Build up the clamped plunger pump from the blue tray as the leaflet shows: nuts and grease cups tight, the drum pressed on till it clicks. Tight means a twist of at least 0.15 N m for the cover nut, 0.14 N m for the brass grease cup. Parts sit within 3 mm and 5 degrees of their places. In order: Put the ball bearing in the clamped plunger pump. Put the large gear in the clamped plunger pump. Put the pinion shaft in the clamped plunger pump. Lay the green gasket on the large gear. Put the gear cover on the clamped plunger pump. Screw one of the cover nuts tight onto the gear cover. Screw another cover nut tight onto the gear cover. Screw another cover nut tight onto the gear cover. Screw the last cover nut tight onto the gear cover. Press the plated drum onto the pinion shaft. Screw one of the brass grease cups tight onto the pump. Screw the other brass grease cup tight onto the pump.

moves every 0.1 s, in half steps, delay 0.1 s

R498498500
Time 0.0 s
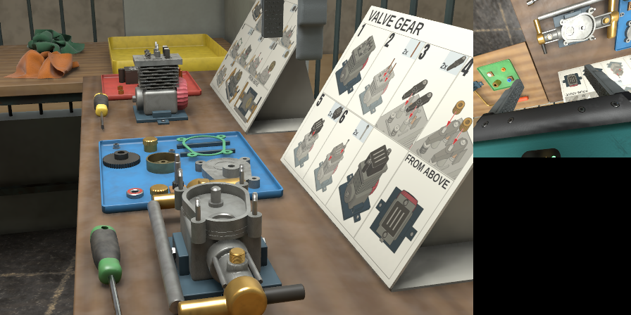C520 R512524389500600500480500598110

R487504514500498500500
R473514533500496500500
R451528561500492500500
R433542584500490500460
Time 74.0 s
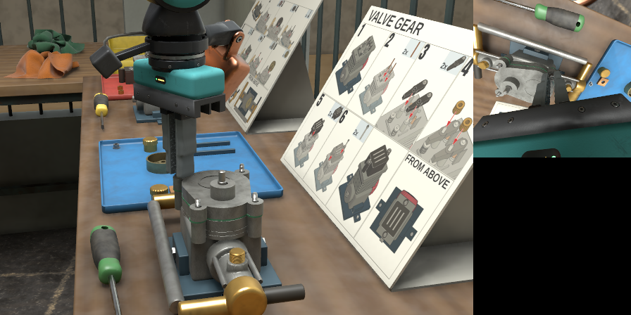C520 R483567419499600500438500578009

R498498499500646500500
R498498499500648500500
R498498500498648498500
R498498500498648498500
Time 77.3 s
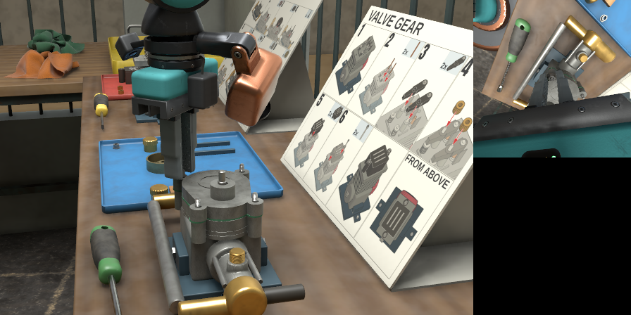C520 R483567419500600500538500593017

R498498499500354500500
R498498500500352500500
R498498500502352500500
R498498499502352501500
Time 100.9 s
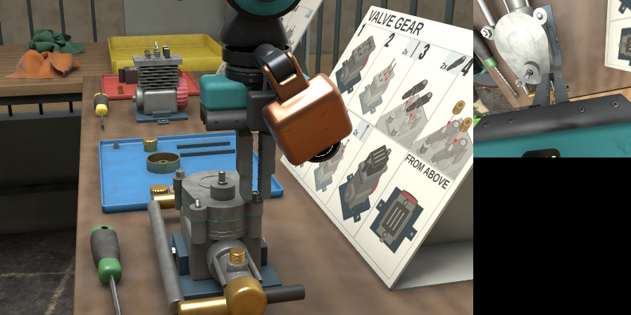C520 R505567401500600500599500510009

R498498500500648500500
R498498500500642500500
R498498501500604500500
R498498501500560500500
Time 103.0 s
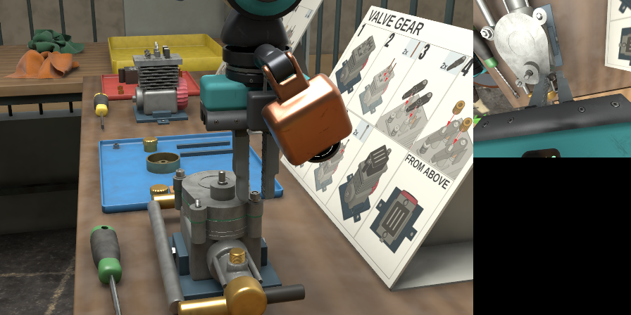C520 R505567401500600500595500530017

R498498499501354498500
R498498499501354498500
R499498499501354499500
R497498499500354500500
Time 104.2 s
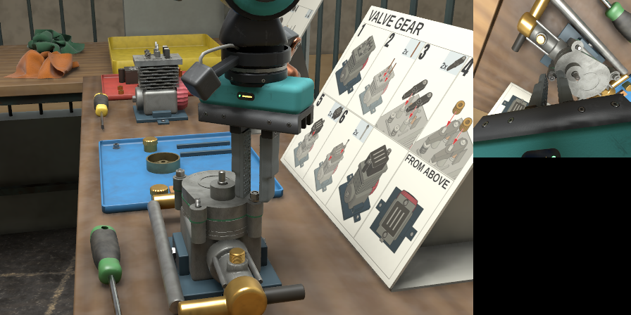C520 R505567401500600500410500543017

R498498500500352500500
R498498500500352500500
R498498500500354500500
R498498499500354500500
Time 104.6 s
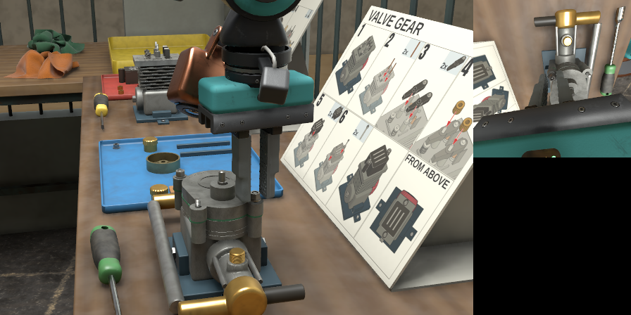C520 R505567401500600500412500453017

R500498500500368500500
R497498500500408500500
R498498501500452500483
hold
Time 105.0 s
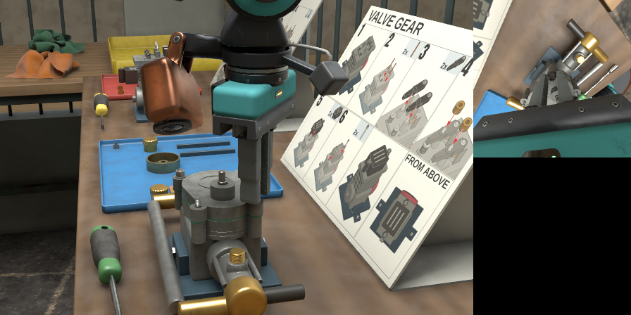C520 R505567401500600500461500408017

hold
hold
R498498501500514500500
R498498501500556500500
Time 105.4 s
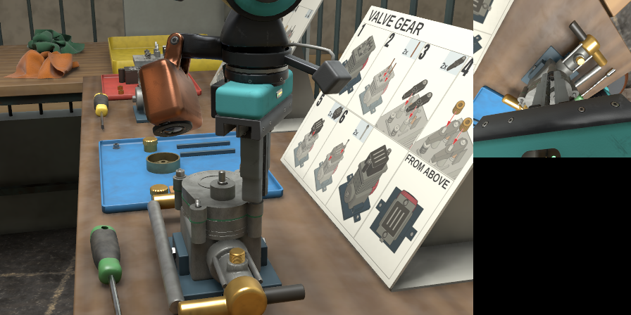C520 R505567401500600500465500406009

R498498501500600500500
R498498501500632500500
R498498501500642500500
R497498500500646500500
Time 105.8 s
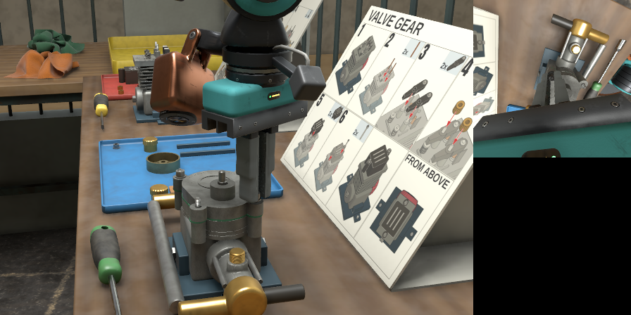C520 R505567401500600500422500437009

R498498499501646498500
R498498499501648498500
R498498500500646498500
R498498500500648500500
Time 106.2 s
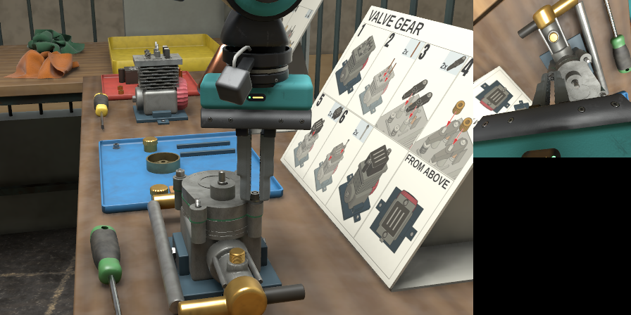C520 R505567401500600500401500515009

R498498501500646500500
R498498501500648500500
R498498501499646498500
R500498500498648499500
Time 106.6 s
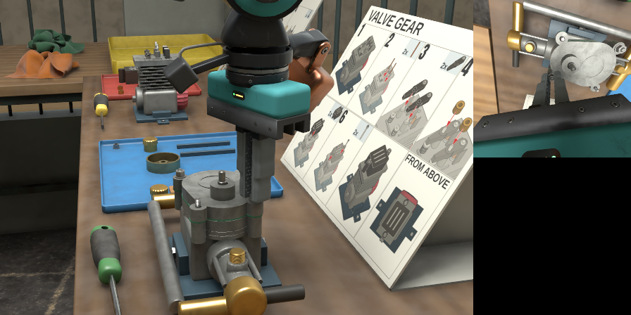C520 R505567401499600500445500583009

R498498499498646499500
R498498499500646500500
R498498500500646498500
R498498500500648498500
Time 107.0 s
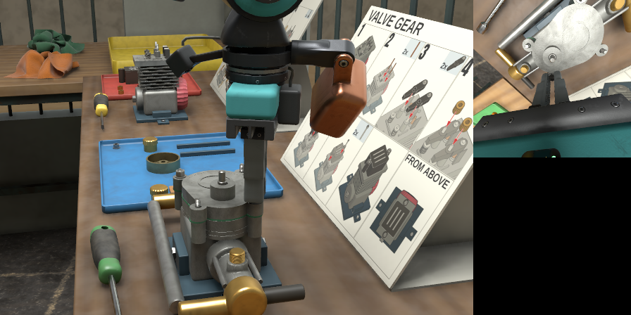C520 R505567401499600500524500597009

R498498501500648500500
R498498501500648500500
R499498501499646501500
R498498499499646502500
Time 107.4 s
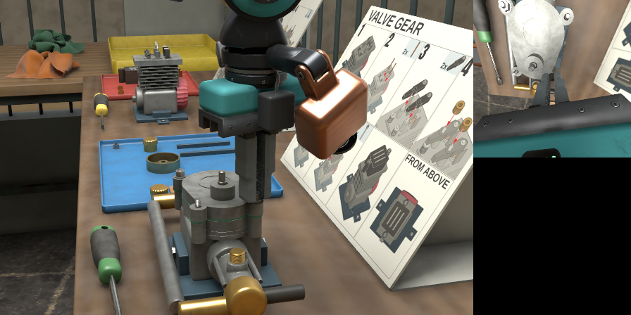C520 R505567401500600500588500547009

R498498499499646502500
R498498500500648500500
R498498500500648500500
R498498500500640500500
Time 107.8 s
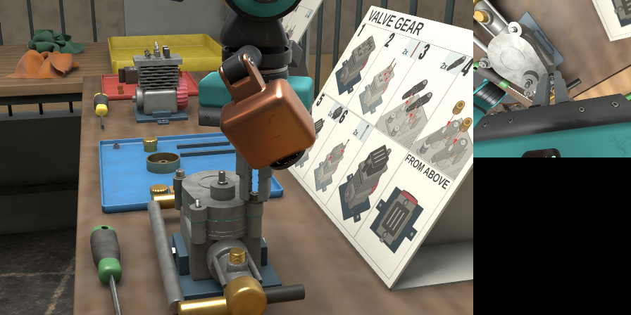C520 R505567401500600500597500477009

R498498501500600500500
R498498501500556500500
hold
hold
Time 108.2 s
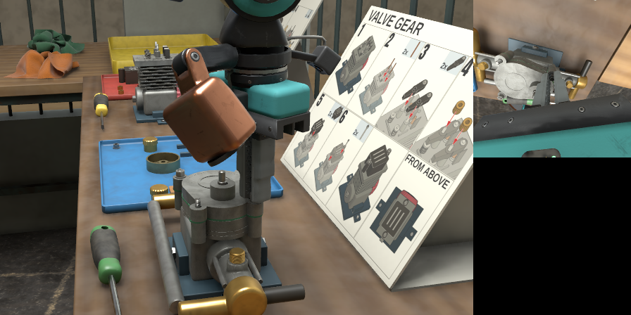C520 R505567401500600500564500423009

hold
hold
R498498499500500500510
R498498499500500500508
hold
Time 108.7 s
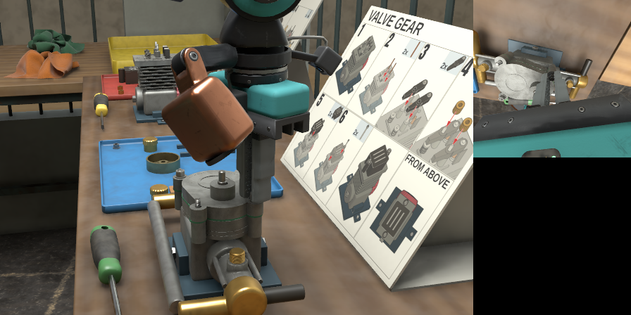C520 R505567401500600500563500422018

hold
R497498500500474500500
R499498502500430500500
R499498502500388500500
R499498501500364500500
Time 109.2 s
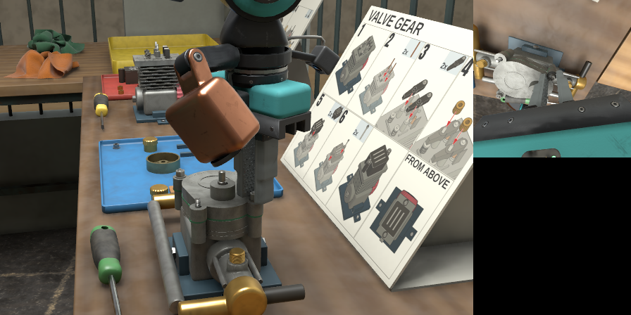C520 R505567401500600500572500431017

R497496499500356500500
R497496499500354500500
R498496498500352500500
R498498500500352500500
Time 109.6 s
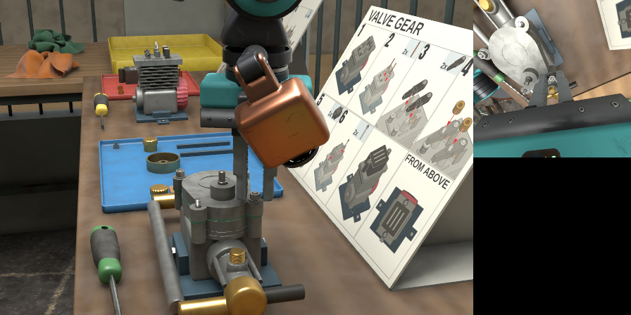C520 R505567402500600500600500491017

R498498500500352500500
R498498499501354498500
R498498499501354498500
R499498498502354499500
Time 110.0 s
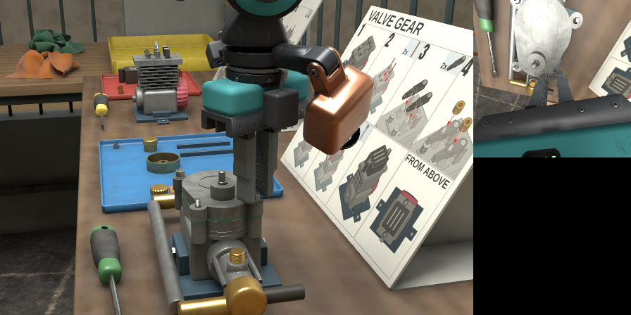C520 R505567401500600499566501575017

R497498499500352500500
R498498501500352500500
R498498500500352500500
R498498500500354500500
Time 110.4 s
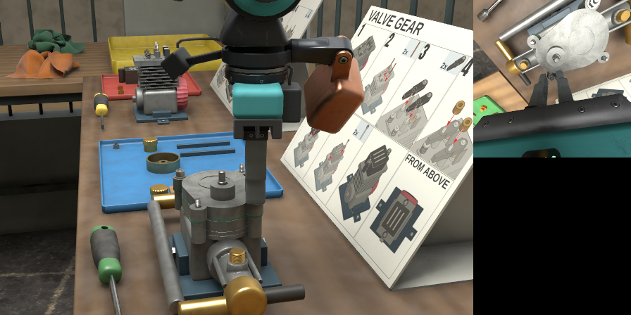C520 R505567401500600500499500600017

R498498499500354500500
R498498499500354500500
R499498499501354501500
R499498498501354502500
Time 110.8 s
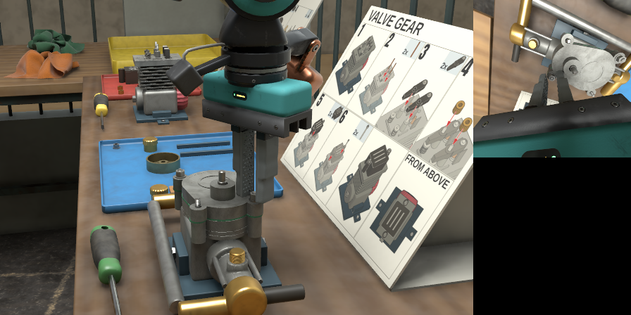C520 R505567401500600500419501559017

R498498501501352502500
R498498500500352500500
R498498500500352500500
R498498500500354500500
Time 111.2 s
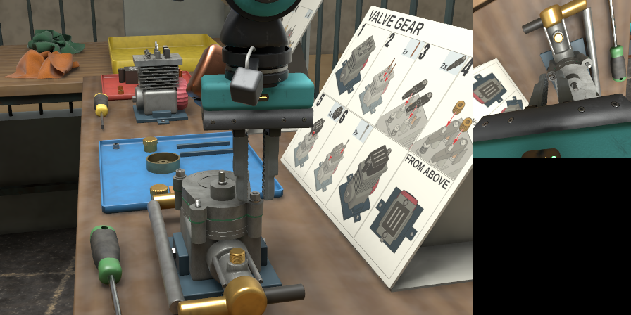C520 R505567401500600500402500480017

R498498499500354500500
R500498500500370500500
R500498500500412500500
R498498501500456500483
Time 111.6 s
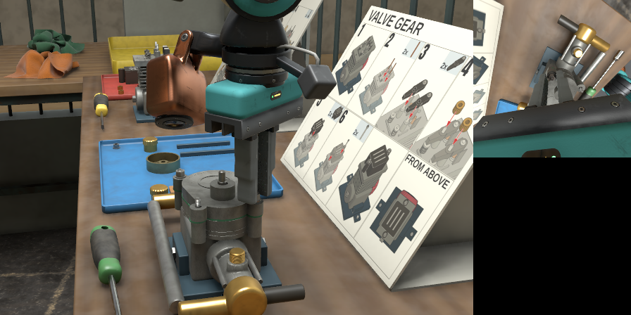C520 R505567401500600500447500415017

hold
hold
hold
R498498501500518500500
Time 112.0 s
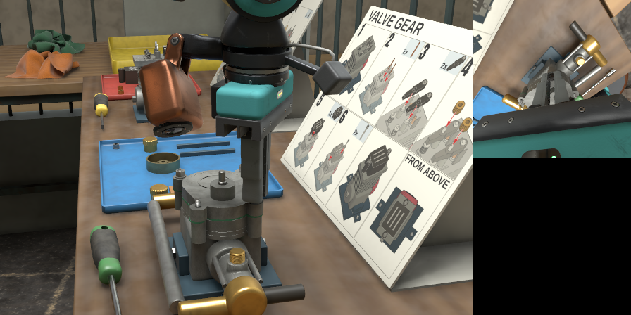C520 R505567401500600500465500406009

R498498501500560500500
R498498501500604500500
R498498501500634500500
R498498501500644500500
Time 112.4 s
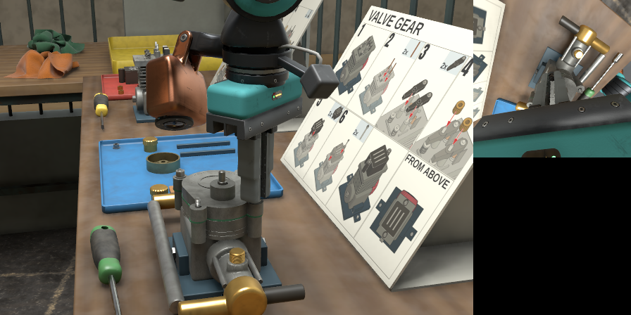C520 R505567401500600500435500424009

R497498500500646500500
R497498501500646500500
R497498501501648498500
R498498502500648498500
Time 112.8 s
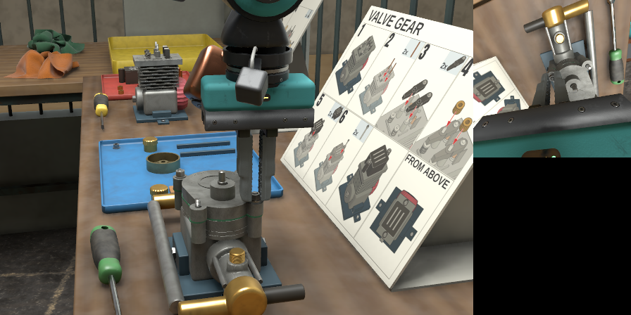C520 R505567401499600500400499496009

R498498500500648498500
R498498501500646500500
R498498501500646500500
R498498501500646500500
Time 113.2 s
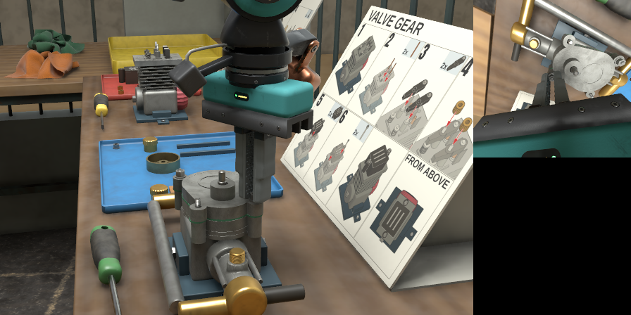C520 R505567401499600500430500571009

R500498500500648497500
R500498500499648497500
R500498500499648498500
R500498500500646500500
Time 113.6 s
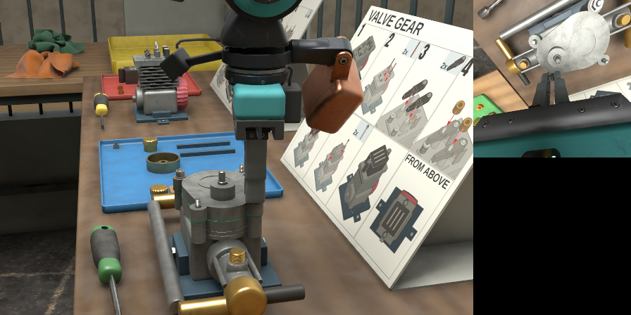C520 R505567401500600500506500600009

R500498500500646500500
R500498500500646500500
R500498500499646498500
R500498500499648499500
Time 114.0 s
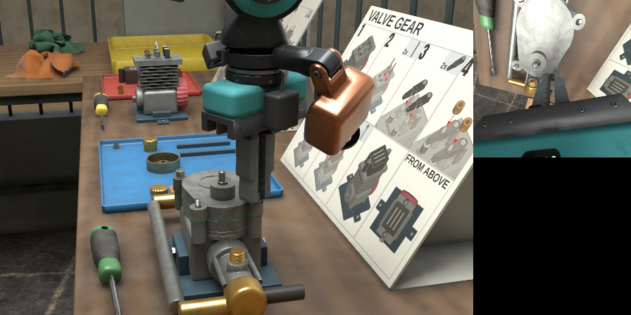C520 R505567401500600501577500563009

R498498499498648499500
R498498499500648500500
R498498500500646500500
R498498500500646502500
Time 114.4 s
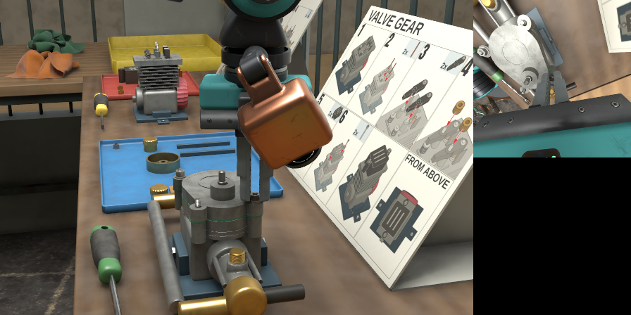C520 R505567402500600500599500485009

R498498499501636502500
R497498499501596502500
R497498500500552500500
hold
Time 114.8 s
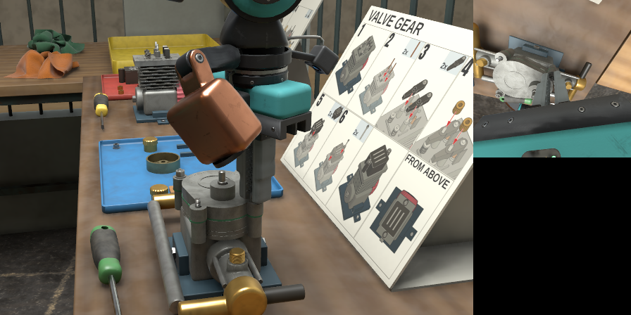C520 R505567401500600500566500425009

hold
hold
R498498499500500500510
R498498499500500500508
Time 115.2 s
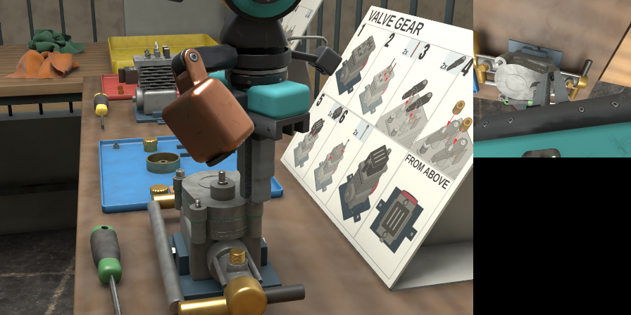C520 R505567401500600500563500423011

hold
R497498500500470500500
R497498500500426500500
R497498500500384500500
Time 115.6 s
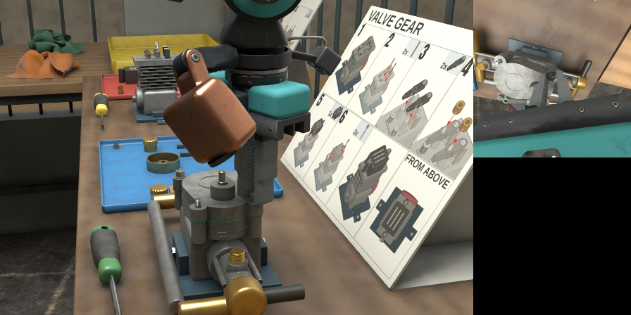C520 R505567401500600500568500427017

R500498500500362500500
R500498500500356500500
R498498501500354500500
R498498500500354500500
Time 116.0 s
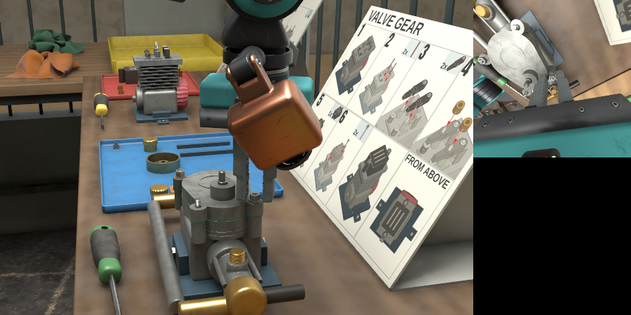C520 R505568401500600500600500493017

R498498500500352498500
R498498500500352498500
R498498499501352498500
R498498499500354500500
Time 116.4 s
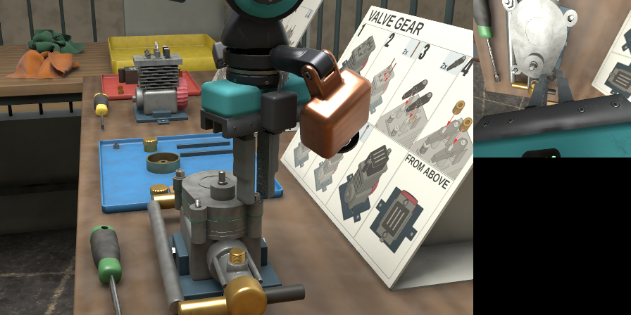C520 R505568402500600500572500569017

R499498498500354500500
R497498499500354500500
R498498499502352499500
R498498500502352500500
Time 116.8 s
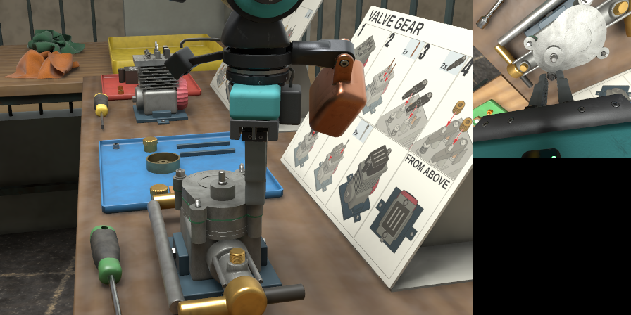C520 R505568401500600500498500600017

R498498500500354500500
R498498499500354500500
R498498499500354500500
R499498499500352500500
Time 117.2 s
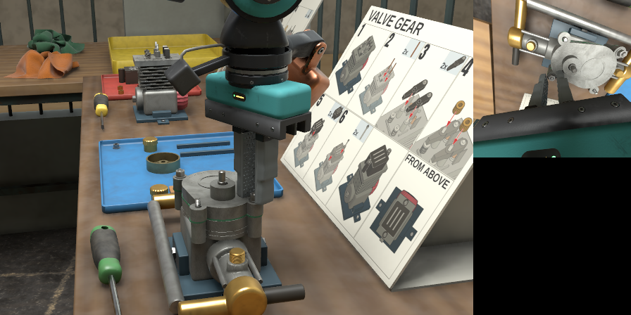C520 R505568401500600500425500566017

R498498501500352500500
R498498501500352500500
R498498500500354500500
R498498500500354502500
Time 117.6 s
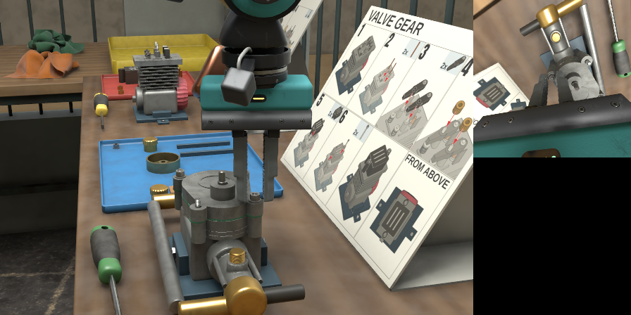C520 R505568402500600500401500488017

R498498500500354502500
R498498499499354502500
R498498499500374500500
R499498499500418500500
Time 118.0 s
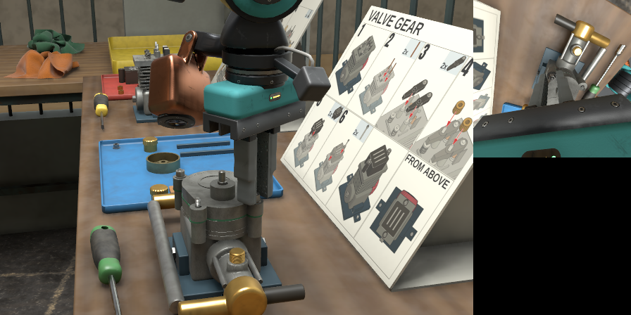C520 R505568401500600500434500425017

R498498501500460500493
R498498501
R498498501500498500496
hold
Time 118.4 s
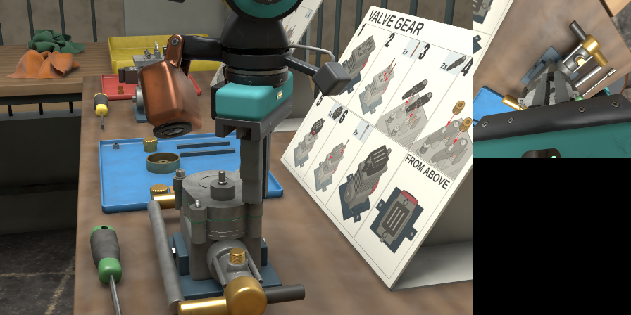C520 R505568401500600500465500406010

R498498501500500500496
hold
R498498501500520500500
R498498501500564500500
R498498501500608500500
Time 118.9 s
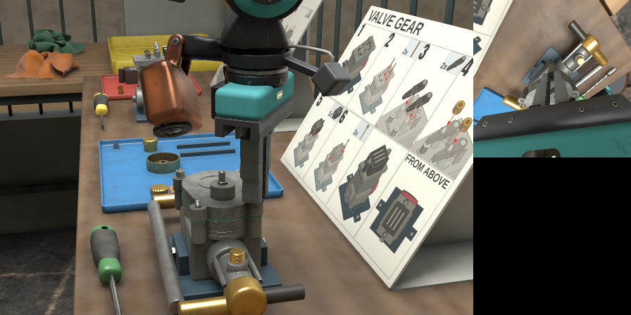C520 R505568401500600500460500408010

R498498501500634500500
R498498501500644500500
R497498500501646499500
R497498501501646498500
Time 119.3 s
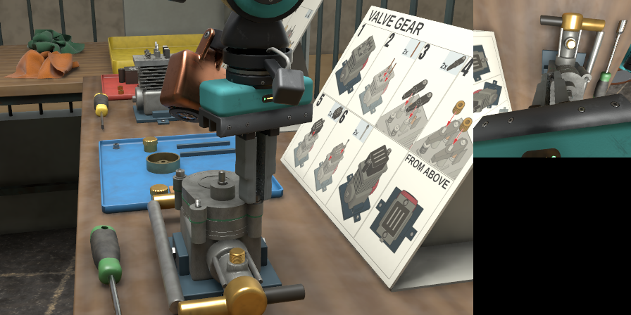C520 R505568401499600500409499458010

R498498499501646498500
R498498500500646500500
R498498500500646500500
R498498501500646500500
